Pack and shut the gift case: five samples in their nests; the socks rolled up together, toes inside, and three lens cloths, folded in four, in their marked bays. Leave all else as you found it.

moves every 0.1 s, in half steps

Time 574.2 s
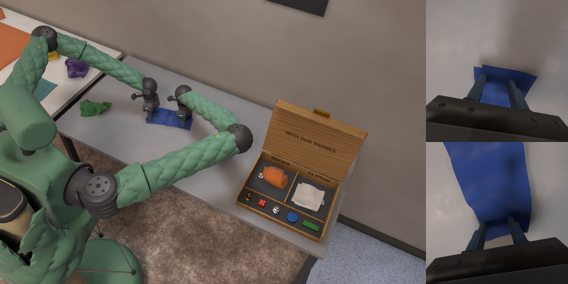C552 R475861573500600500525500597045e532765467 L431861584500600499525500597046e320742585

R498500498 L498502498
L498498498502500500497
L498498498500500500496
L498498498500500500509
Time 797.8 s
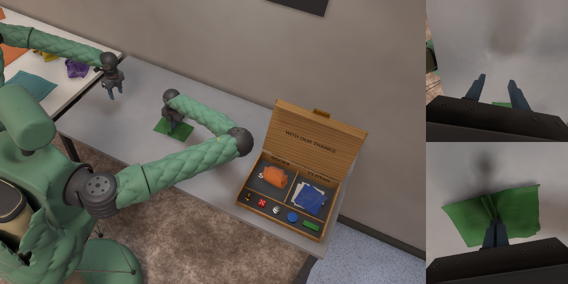C552 R461858563500600500589500454003e534768465 L388824585500600500557500582050e267731578

R499436496
R499426496
R502420498
R505422493e499466496
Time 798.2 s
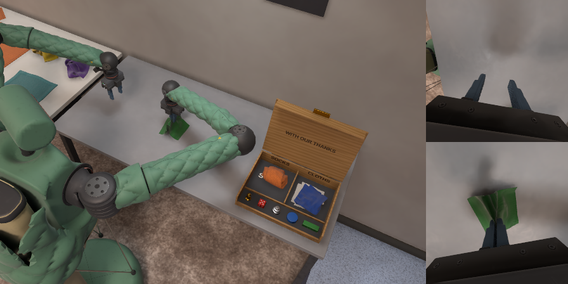C552 R462842562500600500589500454003e535762463 L388824585500600500557500582050e267731578

R511422485 Le509504504
R518426476500504500500
R526430468500510500500
R535440460498514500500
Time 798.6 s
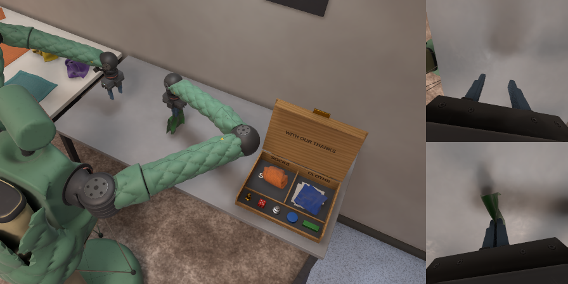C552 R466828557500600500586500450003e537754456 L388824585500600500557500582050e267731578

R538446455498516500500
R543454452500516500500
R547464450500514500500
R550468447500514500500
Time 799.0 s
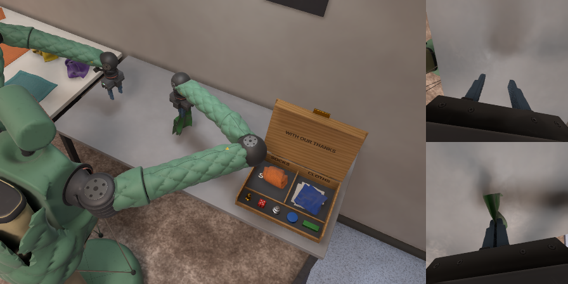C552 R475820547499600500581500441003e542752442 L388824585500600500557500582050e267731578

R551472449500516500500
R553476448502518500500e514500440
R553482450504520499500e513500436
R557484449504520499500
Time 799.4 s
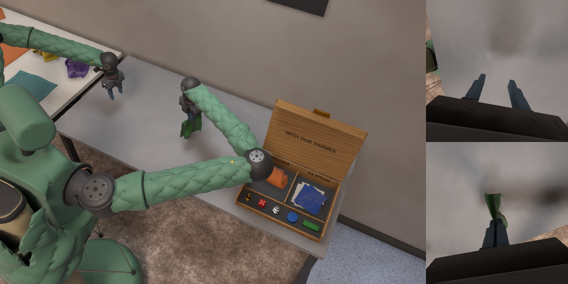C552 R486816538500600502573501432003e546751426 L388824585500600500557500582050e267731578

R557488451504518499500
R557490451504518499500
R557494451504518499500
R557494451504518499500
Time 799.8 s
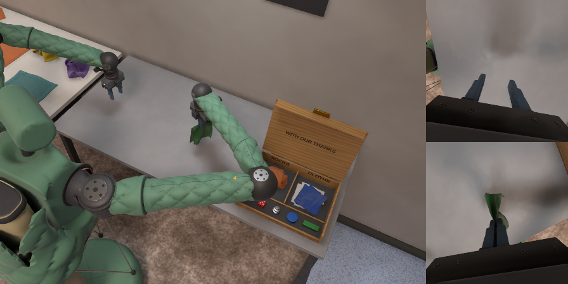C552 R500814527500600505562504422003e548754409 L388824585500600500557500582050e267731578

R557492451504518499500e503510434
R557492451506520499500e499508437
R558492453506518499500
R558492453504518499500
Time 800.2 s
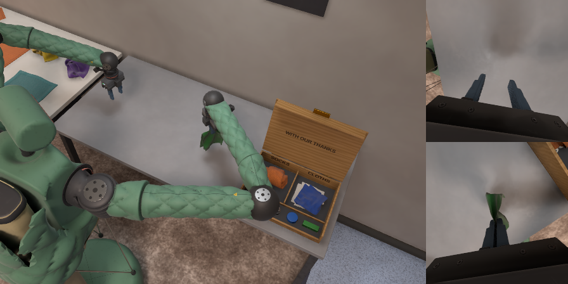C552 R512813517502600509552507415003e548757392 L388824585500600500557500582050e267731578

R557492451504518497500
R557494451504518497500
R559494451504518499500
R557492451504518499500
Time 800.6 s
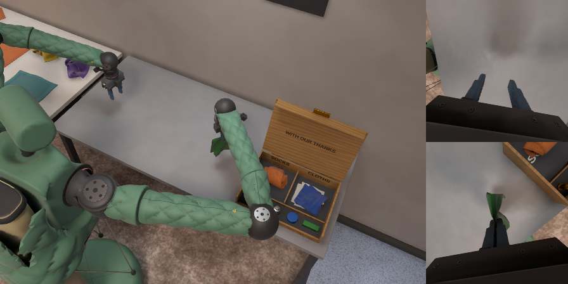C552 R525813507503599511540509409003e546761378 L388824585500600500557500582050e267731578

R557492451504518499500
R557492451504520499500
R557492451504518499500
R559492451506518499500
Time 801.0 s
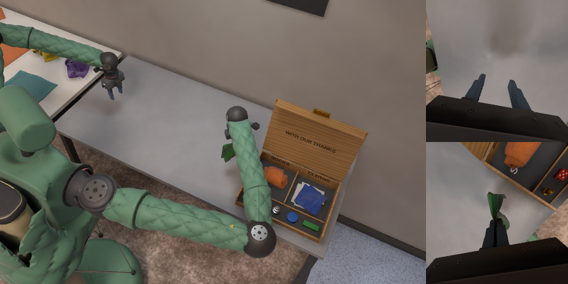C552 R538812497505599514528512405003e543765365 L388824585500600500557500582050e267731578

R559492451506518499500
R560494453504518499500
R560494455504518499500
R563496458504520499500
